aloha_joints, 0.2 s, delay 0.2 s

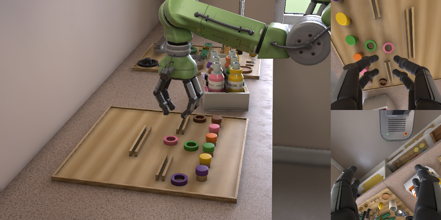R joints -8 -54 89 83 105 165 23, 356 -156 219, 0 0 -100, 0 100 0, 126, tips 18 -74 147, 18 74 147, -18 74 147, -18 -74 147. L joints 31 -20 58 66 132 132 -55, 406 389 94, 0 -1 -100, 91 41 0, 33, tips 19 24 147, 18 -24 147, -18 -24 146, -18 25 147. Torso joints 788. Base. Camera -437 1155 591, 70 -60 -40, -65 -76 0
[0.536, -0.354, 1.016, 1.156, 2.310, 2.299, -0.956, 0.26, 0.019, 0.024, 0.147, 0.018, -0.024, 0.147, -0.018, -0.024, 0.146, -0.018, 0.025, 0.147, -0.147, -0.934, 1.557, 1.442, 1.834, 2.875, 0.410, 1.00, 0.018, -0.074, 0.147, 0.018, 0.074, 0.147, -0.018, 0.074, 0.147, -0.018, -0.074, 0.147, 0.788, 0.000, 0.000, 0.000]

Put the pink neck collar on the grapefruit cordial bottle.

[0.600, -0.283, 0.899, 1.118, 2.401, 2.148, -0.952, 0.26, 0.019, 0.024, 0.147, 0.018, -0.024, 0.147, -0.018, -0.024, 0.147, -0.018, 0.025, 0.147, -0.147, -0.935, 1.557, 1.441, 1.834, 2.875, 0.410, 1.00, 0.018, -0.074, 0.147, 0.018, 0.074, 0.147, -0.018, 0.074, 0.147, -0.018, -0.074, 0.147, 0.788, 0.000, 0.000, 0.000]
